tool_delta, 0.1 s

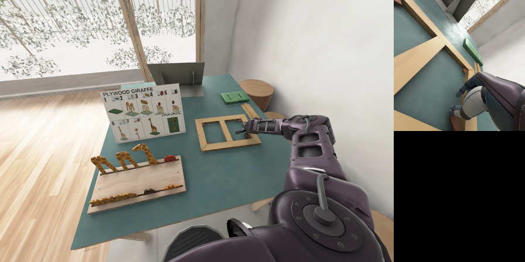R 299 626 542, 18 98 5, 4 -6 100, 11, tips 13 23 105, 12 57 106, 5 36 62, -8 34 55, -18 33 50. Base. Head -24 48. Camera 1443, 0 75 67, 100 0 0

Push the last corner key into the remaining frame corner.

R495497500500500500501t500500500i500500500m500500500r500500499l500500500 B500500500 E501500
